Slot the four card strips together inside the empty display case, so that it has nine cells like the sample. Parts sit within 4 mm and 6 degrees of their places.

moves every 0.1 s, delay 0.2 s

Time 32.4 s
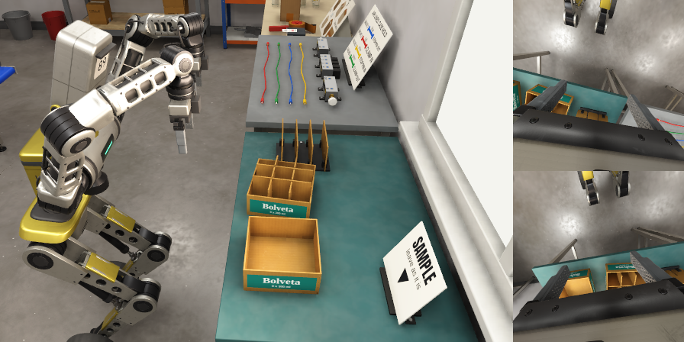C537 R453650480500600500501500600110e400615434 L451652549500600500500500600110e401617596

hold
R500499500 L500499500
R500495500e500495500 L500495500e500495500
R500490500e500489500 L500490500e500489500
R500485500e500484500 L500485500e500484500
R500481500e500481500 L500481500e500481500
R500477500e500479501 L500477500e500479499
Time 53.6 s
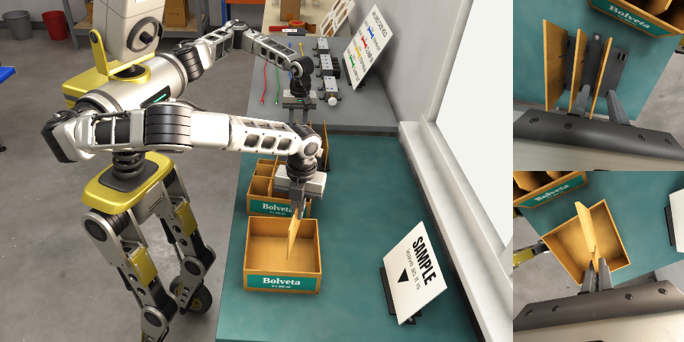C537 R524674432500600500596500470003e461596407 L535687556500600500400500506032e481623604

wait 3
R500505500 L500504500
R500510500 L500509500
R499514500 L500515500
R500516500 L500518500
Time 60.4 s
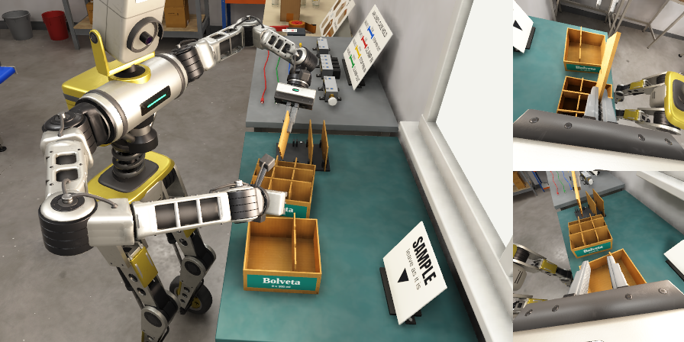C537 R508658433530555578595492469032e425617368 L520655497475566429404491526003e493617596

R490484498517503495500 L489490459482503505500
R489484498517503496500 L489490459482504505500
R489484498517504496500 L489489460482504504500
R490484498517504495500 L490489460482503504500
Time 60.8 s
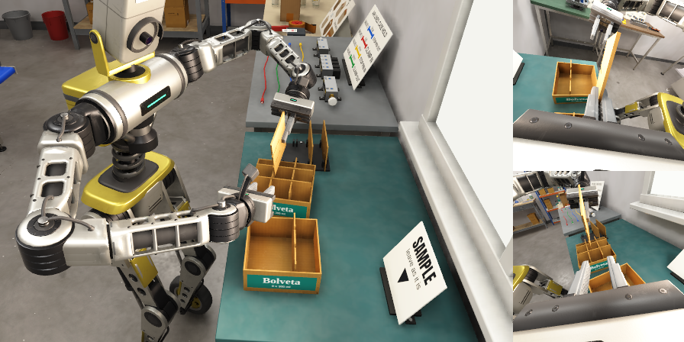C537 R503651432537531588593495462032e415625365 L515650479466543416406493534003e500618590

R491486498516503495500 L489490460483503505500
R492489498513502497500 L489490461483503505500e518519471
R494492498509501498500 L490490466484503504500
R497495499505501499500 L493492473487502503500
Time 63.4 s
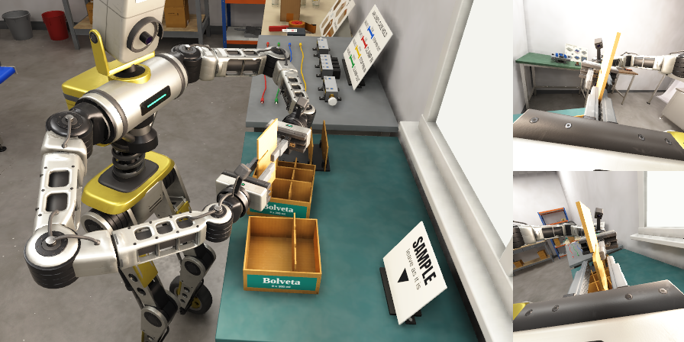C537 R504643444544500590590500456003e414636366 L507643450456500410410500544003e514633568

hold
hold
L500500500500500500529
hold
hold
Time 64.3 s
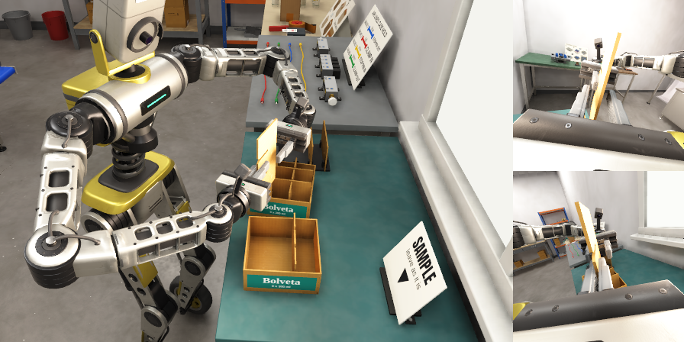C537 R504643444544500590590500456003e414636366 L507643450456500410410500544032e514633569

R493503484496500502500 L509504521504499499500
R496506487491499503500 L512507527508499498500
R499509493487499505500 L514511531512498497500
R502511497485499506500 L514514535515497496500
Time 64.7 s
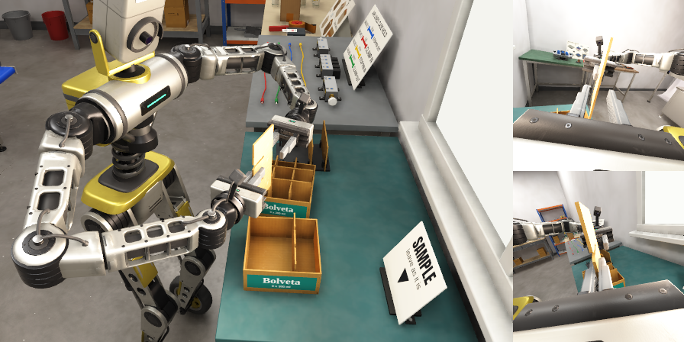C537 R501644438544505590590500456003e410634365 L510644457457504410410499543032e512631573

R504511499483499507500 L514515537517497496500e485480524
R504511500482498508500e507485499 L515515537518497495500e485481521
R504512500482498508500e515472503 L515515537518496495500e484487519
R505512500482498507500e511477502 L515515538517496495500e485492517
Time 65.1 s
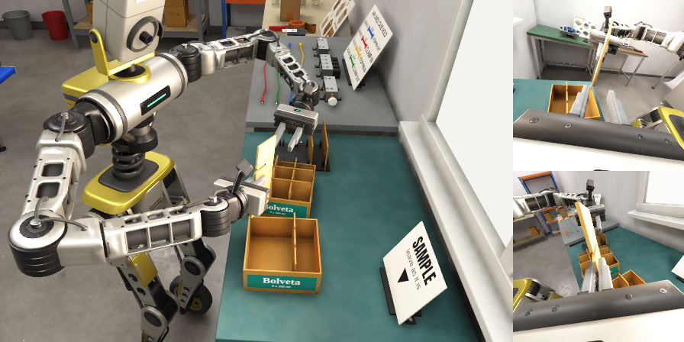C537 R502648437541530586591498458003e412626365 L516650472462527412408495538032e506624583

R504510499481499507500e516468506 L515515539517497495500
R504512499482499508500e519466509 L515516538518497496500
R505509498482498507500 L516515538518496496500
R503511499482498507500 L516515539517496495500
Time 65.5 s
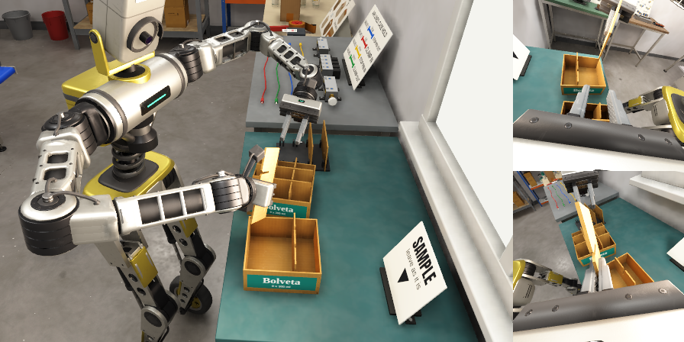C537 R504653437534556575592497461003e419615366 L523656489470552420405492531032e499619591

R503511498482499507500 L515515539517497495500
R503510498482499507500 L515514539518497495500
R503510498482498507500 L515514540518497495500
R503510498482498507500 L515514540518497495500
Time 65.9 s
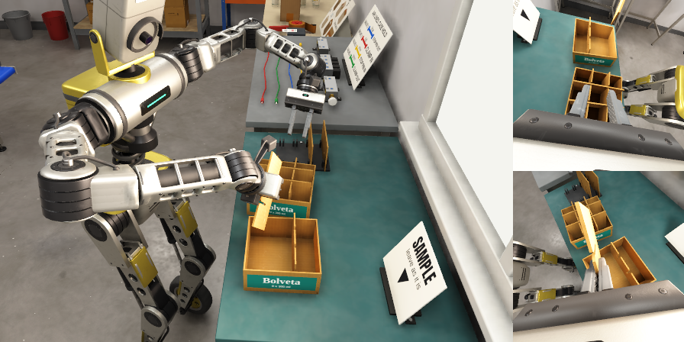C537 R506659436524580555593497464003e429601373 L530664508479575437403492523032e493619596

R503509498482499507500e523477524 L515513540518496496500
R504508497482499507500e523478526 L515513540518496496500
R504508497482499508500 L515513540517497495500
R503508497482498507500 L515513540517497495500
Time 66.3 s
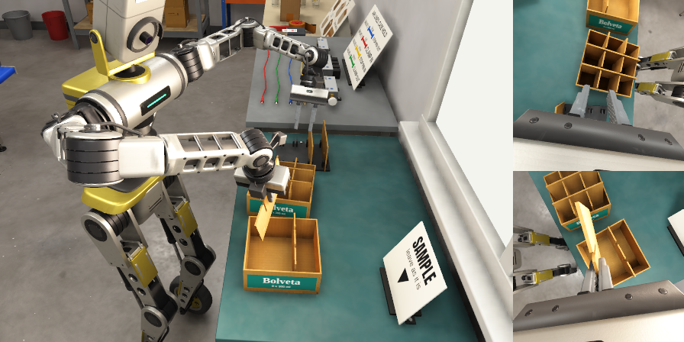C537 R507662435515592535594497467003e437594380 L536669524486589456402493516032e491619598

R503509497483498507500 L516513541518497495500
R503511498485499506500 L515513540518497496500
R502515498488499505500 L514513538517496496500
R501516499492499503500 L512515532514497496500
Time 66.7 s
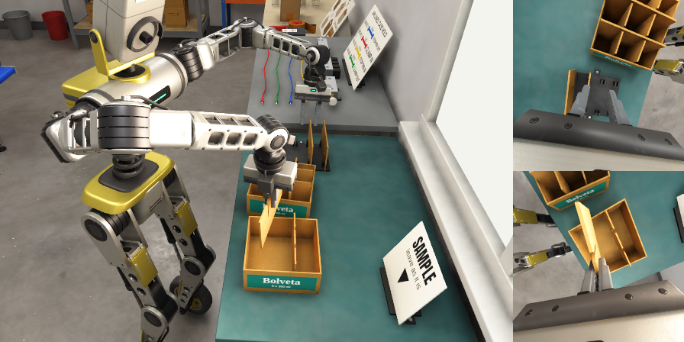C537 R509666433504599510595499469003e447588392 L543674542494598480401496510032e490620599

R500517499 L508519524510498497500
R500513500499500500500 L505520514506499498500
R500508500 L503518506503499499500
L501514502
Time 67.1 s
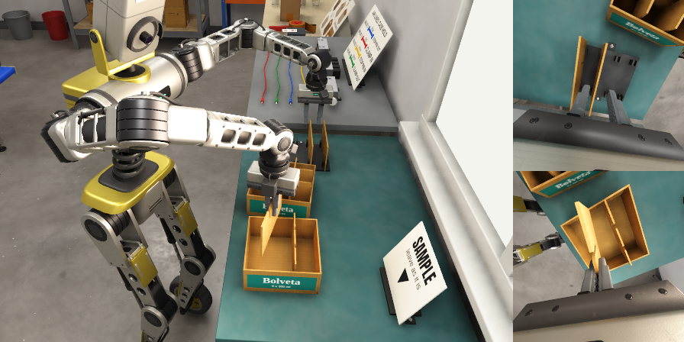C537 R509673433500600500595500470003e452589398 L547682555499600498400499505032e490620599

R500501500 L500508500
L500503499
hold
L500500500
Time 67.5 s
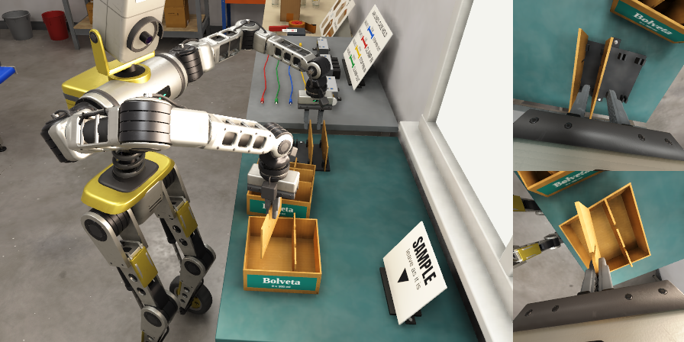C537 R509674433500600500596500470003e453590399 L547687555500600500400500505032e490621598

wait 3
R500505500 L499505500
R500510500 L499510500
R499514500 L500515500
R499516500 L500518500
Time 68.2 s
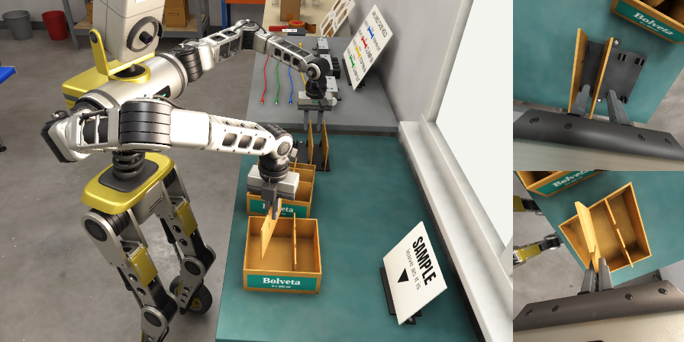C537 R509676433500600500595500470003e453590398 L547688555500600500400500505032e490621598

R500518500499499500500 L500519501
R500520500499497500500 L500518501
R500523500500494500500 L500515500
R500526500500491500500 L499512499
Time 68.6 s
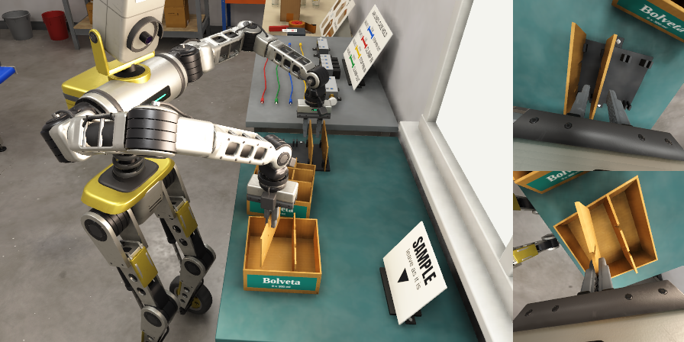C537 R509684433500600499596500472003e456595399 L547697556500600500400500505032e492622597

R500527500500488500500e506525495 L500507500
R500527500500487500500
R500523499500490500500 L500500500
R500518500500494500500
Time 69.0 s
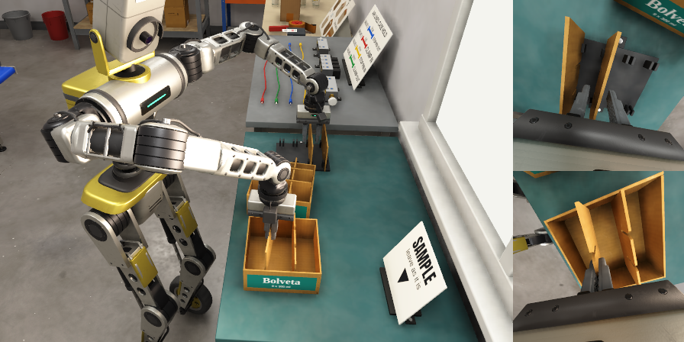C537 R509696433500600499599500488003e458604398 L547700556500600500400500505032e492623597

R500511500500497500500
R500506500
R500503500
hold
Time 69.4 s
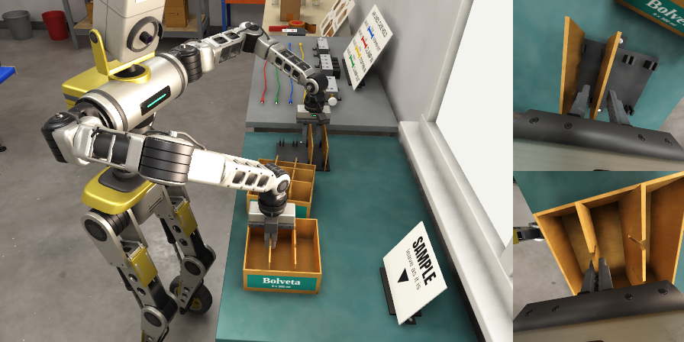C537 R509701433500600499600500494003e460608398 L547700555500600500400500505032e492623597

hold
R500500500500500500510 L500500500500500500468
R500500500500500500506
hold
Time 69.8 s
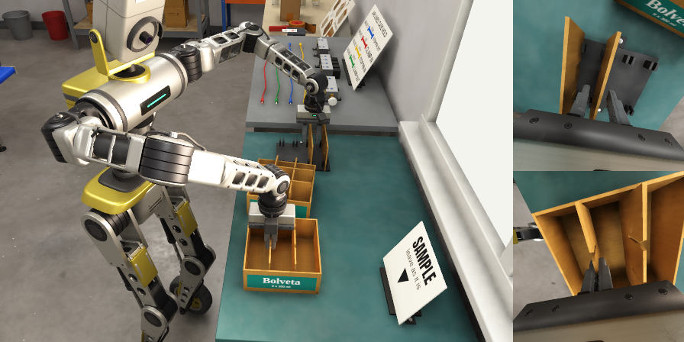C537 R509702433500600499600500494003e460608398 L547700555500600500400500505030e492623597

hold
hold
hold
hold
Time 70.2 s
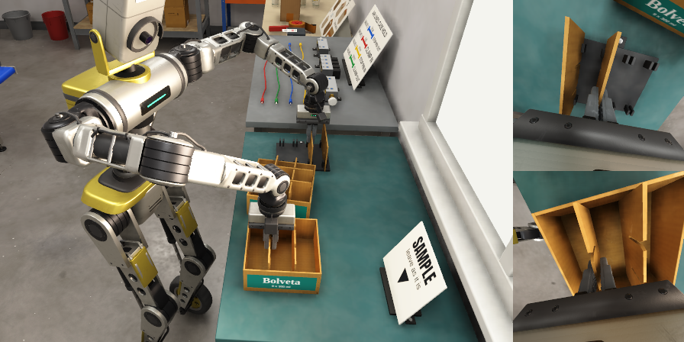C537 R509702433500600499600500494009e460608398 L547700555500600500400500505003e492623597

hold
hold
hold
hold
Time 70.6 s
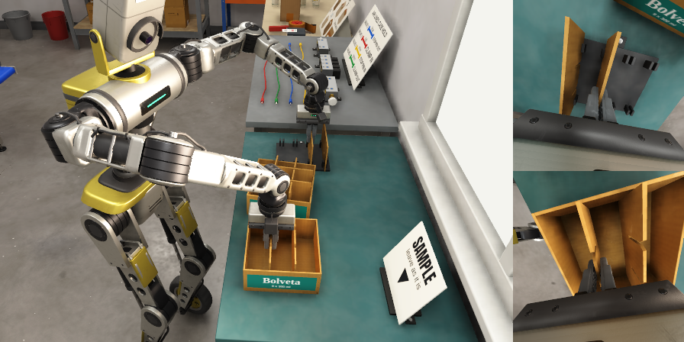C537 R509702433500600499600500494009e460608398 L547700555500600500400500505003e492623597

hold
hold
hold
hold
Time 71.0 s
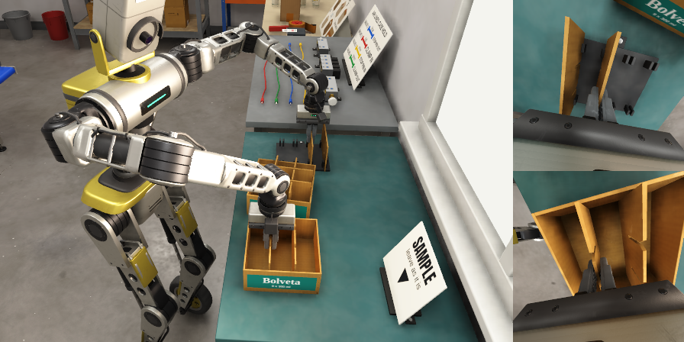C537 R509702433500600499600500494009e460608398 L547700555500600500400500505003e492623597

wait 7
R500500500500500500523
hold
hold
hold
R500497500 L500496500
R500491500 L500490500
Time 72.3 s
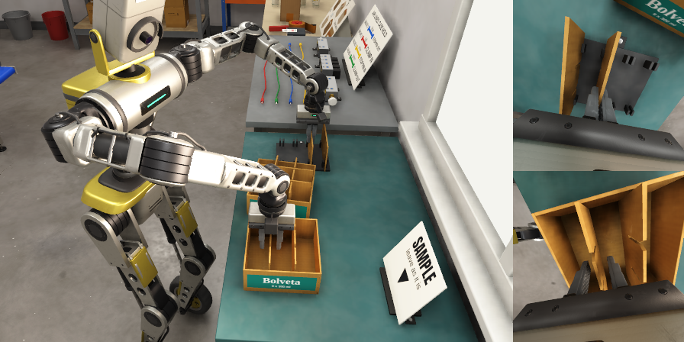C537 R509702433500600499600500494032e460608398 L547700555500600500400500505003e492623597

R500481500 L500482500
R500471500 L500473500
R500466499501500499500 L500463500
R498465497503501499500 L500456500
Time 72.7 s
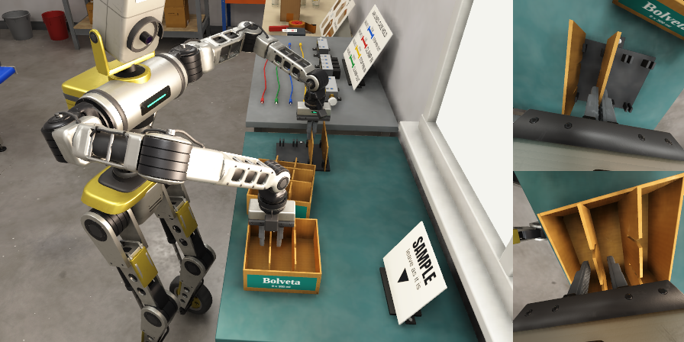C537 R509698433500600499600500494032e459605397 L547696556500600500400500505003e491622597

R497469493506502499500 L499455497
R495478487510502498500 L498457493501498500500
R493488483514503497500e472502470 L497464485501495500500
R492494480517504496500 L494474473500491501500
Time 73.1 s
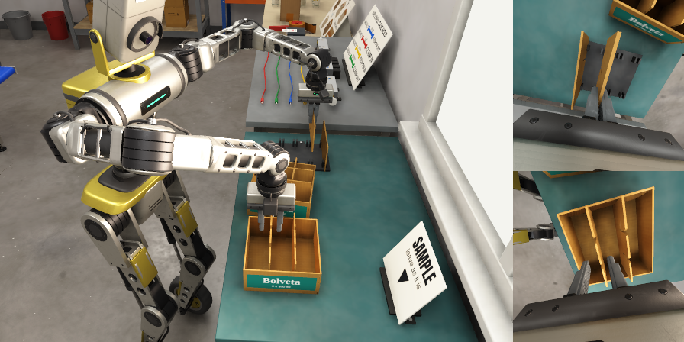C537 R508682431502600506600499493032e450598389 L547676555500600500400500504003e490620599

R492496479517504496500 L491486463500487501500
R492497479518504496500 L489495455500485500500e518492484
R492497479518504496500 L488499451500484500500e521490480
R492497479517504496500 L488499450499482500500e522490477
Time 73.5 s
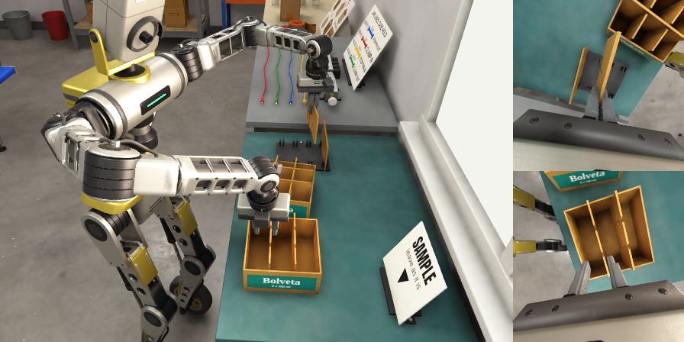C537 R504679422508595530599495486032e436604376 L544666542500600500401500489003e496617593

R492496479517504496500 L488499450499482500500
R492496479518504496500 L488499450500483500500
R492496478518504496500 L488499450500483500500
R492495478517504496500 L487500450500482500500
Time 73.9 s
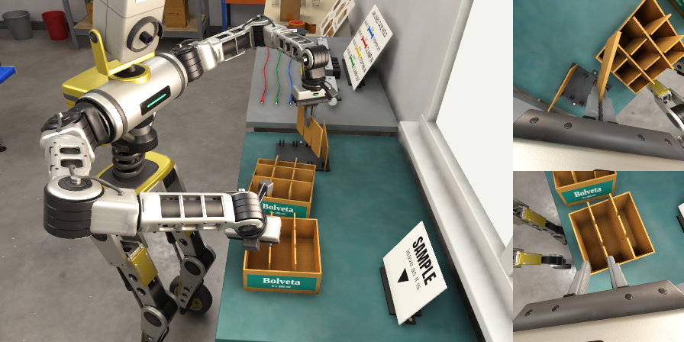C537 R501677413517583553598494479032e422614368 L539666520500600500407500464003e506613582

R492494478517504496500 L487500450499482500500
R492495478518504496500 L488499450499482500500e517490460
R492495477518504496500 L488499450500482500500
R492494477517504496500 L488499450500483500500
